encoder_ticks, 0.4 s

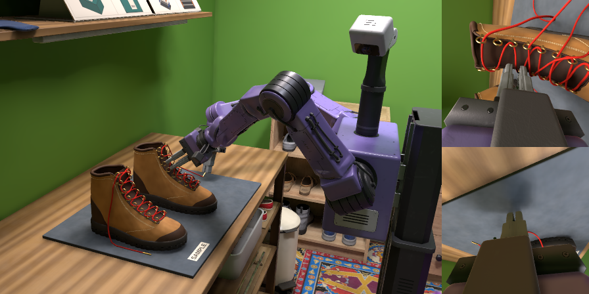R joints 112 38 64 86 -39 -76 163, 580 -133 49, 7 31 -95, -97 22 0, 3. L joints 150 17 36 112 -95 -48 24, 603 111 160, 79 2 -61, -61 -2 -79, 12. Torso joints 603. Base. Camera 58 1267 671, 30 -89 -34, -94 -33 4
3317,2475,2773,3028,1599,1189,3907,3,3750,2241,2454,3326,971,1507,2317,12,603,0,0,2048

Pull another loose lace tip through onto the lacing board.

3337,2487,2734,3038,1598,1176,3904,0,3750,2241,2454,3326,971,1506,2316,12,602,0,0,2048
